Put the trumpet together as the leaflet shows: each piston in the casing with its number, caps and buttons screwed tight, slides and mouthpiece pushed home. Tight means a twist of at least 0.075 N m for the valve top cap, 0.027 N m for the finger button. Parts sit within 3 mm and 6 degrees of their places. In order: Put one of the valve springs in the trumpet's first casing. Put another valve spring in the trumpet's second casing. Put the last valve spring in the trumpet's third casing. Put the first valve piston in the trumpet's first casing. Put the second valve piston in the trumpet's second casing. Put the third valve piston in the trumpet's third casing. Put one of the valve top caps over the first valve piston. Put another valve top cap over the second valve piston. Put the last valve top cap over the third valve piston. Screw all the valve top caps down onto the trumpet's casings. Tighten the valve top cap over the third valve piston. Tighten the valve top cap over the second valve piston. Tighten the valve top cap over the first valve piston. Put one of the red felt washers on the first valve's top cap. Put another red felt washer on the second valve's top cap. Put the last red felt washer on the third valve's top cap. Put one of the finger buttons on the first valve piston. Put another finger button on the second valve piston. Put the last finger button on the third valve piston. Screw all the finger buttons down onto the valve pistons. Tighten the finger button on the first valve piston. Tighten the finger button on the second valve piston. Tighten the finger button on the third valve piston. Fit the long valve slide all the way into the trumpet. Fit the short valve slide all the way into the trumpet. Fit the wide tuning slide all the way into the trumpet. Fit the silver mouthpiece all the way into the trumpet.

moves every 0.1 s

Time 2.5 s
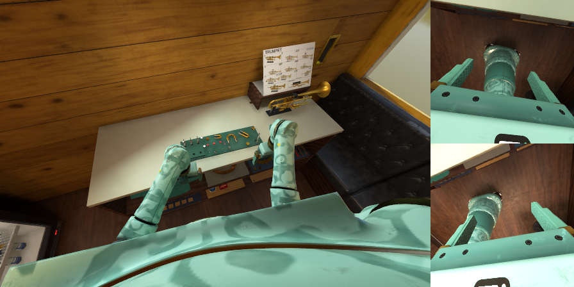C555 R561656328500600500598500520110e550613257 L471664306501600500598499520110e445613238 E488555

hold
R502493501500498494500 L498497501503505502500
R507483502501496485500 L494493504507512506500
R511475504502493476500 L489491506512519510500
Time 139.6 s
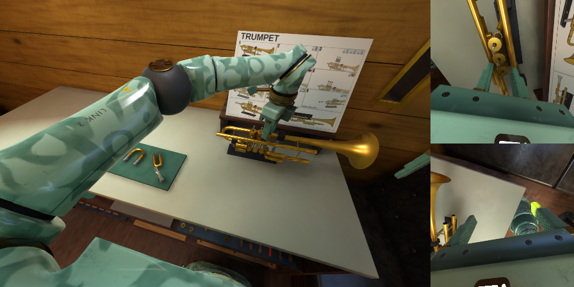C548 R607574273500600500526500403110e637540210 L547592335500600500567500574034e479536309 E515548

L494500502501475500500
L491500502501464500500
L490500501500460499500
L490499502500460499500
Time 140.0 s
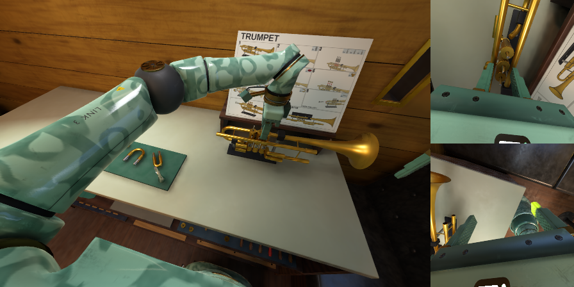C548 R607574273500600500526500403110e637540210 L544592336501600501521499598034e475537311 E515548

L490499502500460500500
L493500501500468500500
L497500500500485500500
L499500500500497500479
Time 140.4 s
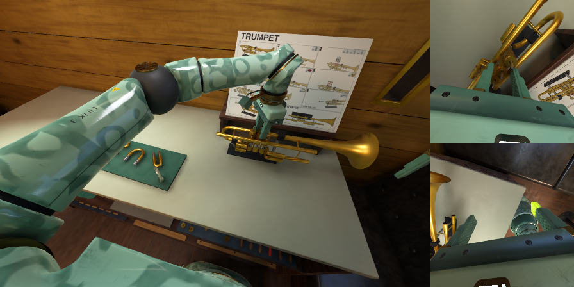C548 R607574273500600500526500403110e637540210 L541592337501600500485500599032e472538313 E515548

hold
L500499500500500500500
hold
L500499500500509500492
L500499500500526500500
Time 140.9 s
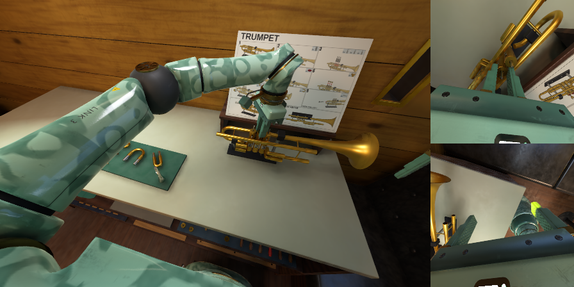C548 R607574273500600500526500403110e637540210 L541592337501600500486500599020e472538313 E515548

L499499500500539500500
L499499500500543500500e500498500
L499499500500533500500
L500499500500516500500
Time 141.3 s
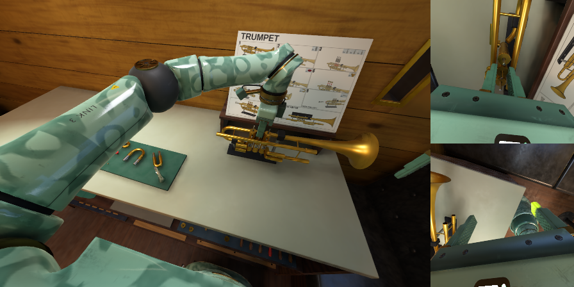C548 R607574273500600500526500403110e637540210 L541592337501600500542500591021e472537313 E515548

hold
L500500500500501500500
hold
hold
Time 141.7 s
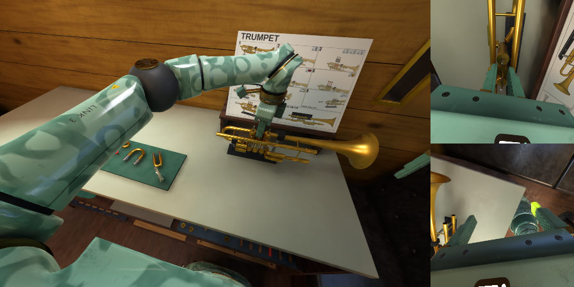C548 R607574273500600500526500403110e637540210 L541592337501600500546500589021e472536313 E515548

L500500500501515500500
L500499500500528500500
L500499500500521500500
L500499500500508500500
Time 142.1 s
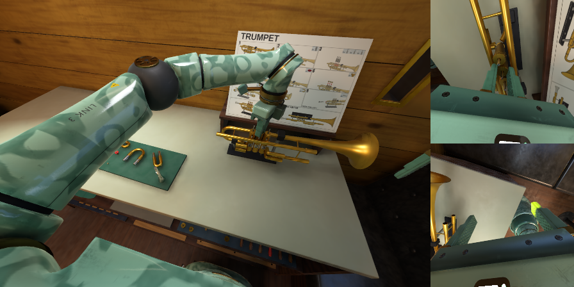C548 R607574273500600500526500403110e637540210 L541592337500600500567500574020e472535313 E515548

hold
hold
L500499500500500500515
hold
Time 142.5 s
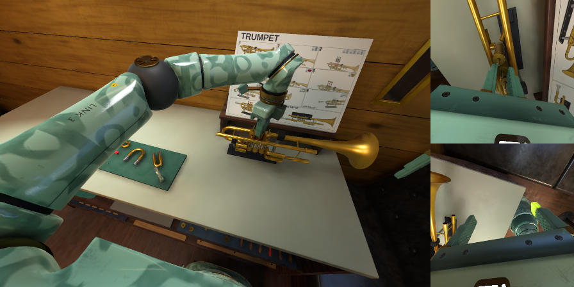C548 R607574273500600500526500403110e637540210 L541592337500600500568500573025e472535312 E515548

hold
L499500499
L498500499500498500500
L496500500500484500500
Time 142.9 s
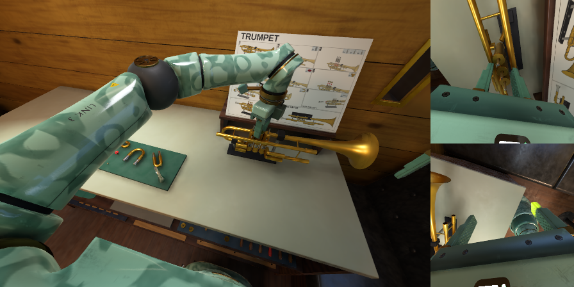C548 R607574273500600500526500403110e637540210 L541592337500600500567500574035e472535313 E515548

L493500502500468500500
L490500502501460500500
L490500502501459500500
L490499502500460500500e490508503
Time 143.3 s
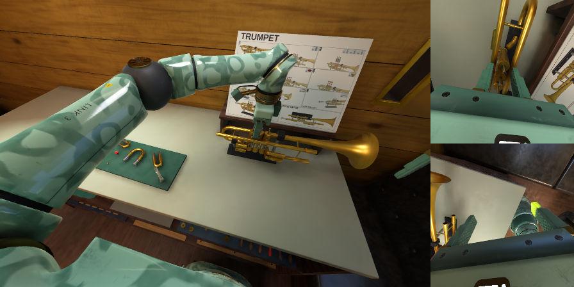C548 R607574273500600500526500403110e637540210 L538592338500600501528499596035e468537314 E515548

L491499502500463500500
L495500501500477500500
L498500500500491500479
hold
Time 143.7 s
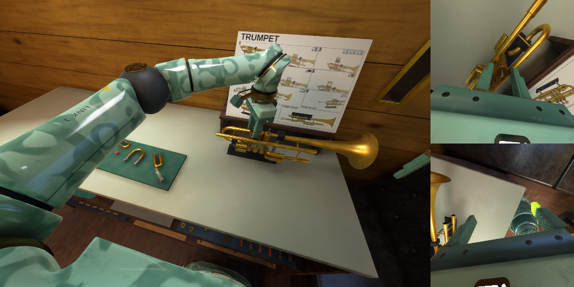C548 R607575273500600500526500403110e637540210 L536592339500600500484500599030e466539315 E515548

hold
hold
L500500500500504500500
L500500500500518500492
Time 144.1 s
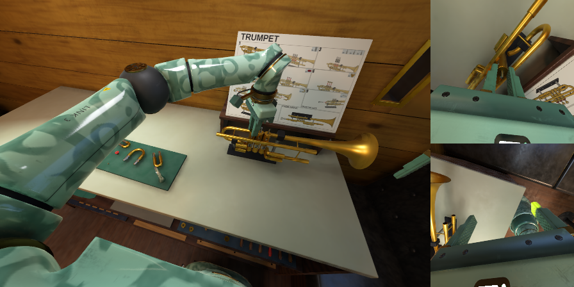C548 R607575273500600500526500403110e637540210 L535592339500600500484500599020e466539315 E515548

L499499500500533500500
L499499500500541500500
L500499500500540500500
L500499500500526500500
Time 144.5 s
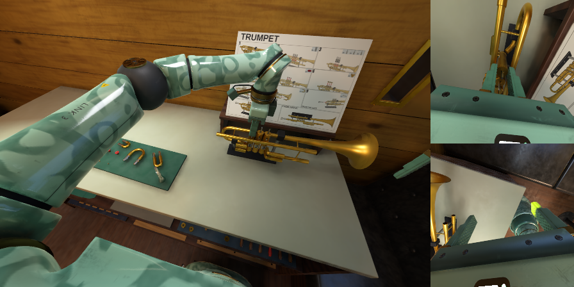C548 R607575273500600500526500403110e637540210 L535592339500600500538500592021e466537315 E515548

hold
hold
hold
L499499500500515500500
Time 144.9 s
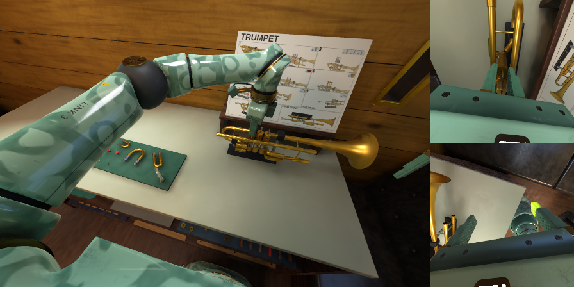C548 R607575273500600500526500403110e637540210 L536592339500600500546500589020e466536315 E515548

L499499500500528500500
L500499500500521500500
hold
hold
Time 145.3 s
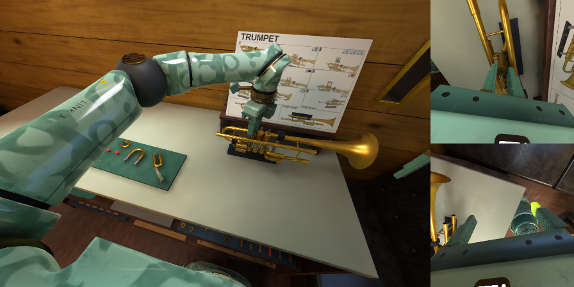C548 R607575273500600500526500403110e637540210 L535592339500600500568500574020e466535315 E515548

hold
L500499499500501499515
hold
hold
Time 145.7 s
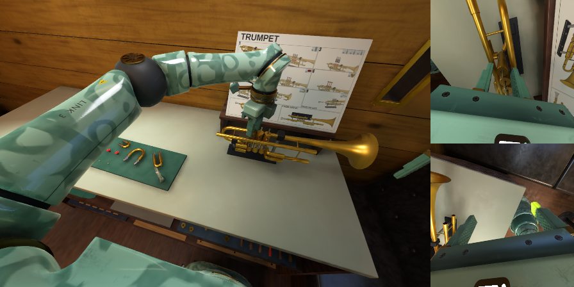C548 R607575273500600500526500403110e637540210 L535592339501600500568499573035e466535315 E515548

L500500500
L499494500
L499482499
L486481500501500500490
L463494501e462499510
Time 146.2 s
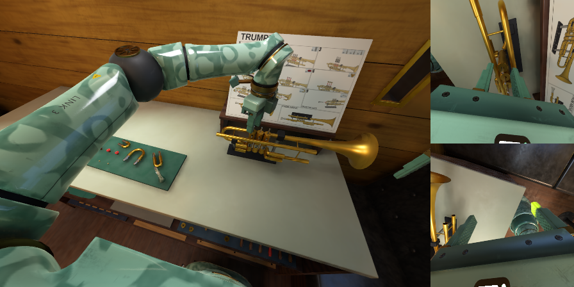C548 R607575273500600500526500403110e637540210 L533587339501600501568499573035e463532315 E515548

L444507503500499500500
L437513504
L436515503499499501500
L435516501499499501500
